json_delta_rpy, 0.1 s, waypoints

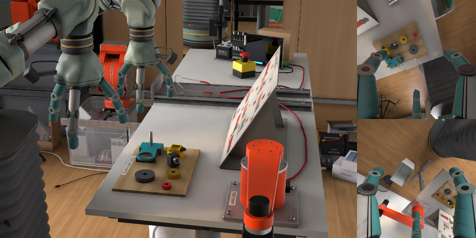R 444 -273 315, 0 0 -100, 0 100 0, 142, tips 0 -82 147, 71 41 147, -71 41 147. L 524 46 259, 0 0 -100, 0 -100 0, 132, tips 0 74 147, 64 -37 147, -64 -37 147. Base. Camera 693 -1233 723, -6 92 -38, 100 6 -1

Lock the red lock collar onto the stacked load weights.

{"right": {"position": {"x": 0.9, "y": -0.1, "z": 0.2}}, "left": {"position": {"x": 37.7, "y": -16.4, "z": -90.5}, "rotation": {"roll": -0.1, "pitch": 0.0, "yaw": 0.0}, "grip": 0.73, "thumb": {"thumb_x": 0.0, "thumb_y": -10.7, "thumb_z": 0.0}, "index": {"index_x": -15.0, "index_y": 8.9, "index_z": -0.2}, "middle": {"middle_x": 15.0, "middle_y": 8.9, "middle_z": -0.2}}}
